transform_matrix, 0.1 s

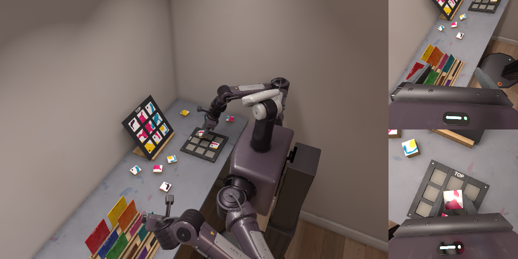R 432 -308 81, 35 20 -92, 49 -87 0, 45. L 284 351 286, 49 -47 -73, -86 -40 -32, 110. Base. Camera -65 734 1180, 34 -65 -68, -89 -45 -3
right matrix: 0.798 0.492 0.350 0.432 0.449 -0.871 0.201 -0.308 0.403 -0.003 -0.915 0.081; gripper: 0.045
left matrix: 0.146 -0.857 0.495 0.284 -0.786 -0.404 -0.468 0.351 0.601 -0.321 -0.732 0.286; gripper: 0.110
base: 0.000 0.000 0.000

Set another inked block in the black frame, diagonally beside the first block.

right matrix: 0.655 0.700 0.285 0.428 0.640 -0.714 0.285 -0.287 0.403 -0.004 -0.915 0.080; gripper: 0.036
left matrix: 0.145 -0.856 0.496 0.284 -0.786 -0.404 -0.468 0.351 0.601 -0.322 -0.731 0.286
